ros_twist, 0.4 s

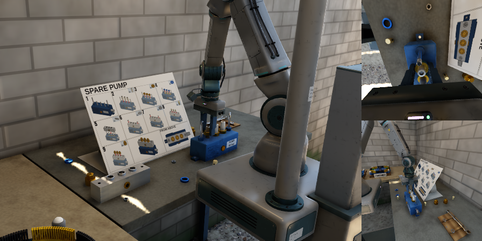R 414 -46 98, 0 -1 -100, 99 12 0, 31. Base. Camera -537 844 587, 74 -59 -33, -61 -79 4

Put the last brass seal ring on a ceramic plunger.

twist: {linear: {x: 0.000, y: 0.001, z: -0.028}, angular: {x: 0.00, y: 0.00, z: 0.00}}
gripper: {position: 0.025}
cmd_vel: {linear: {x: 0.000, y: 0.000}, angular: {z: 0.000}}
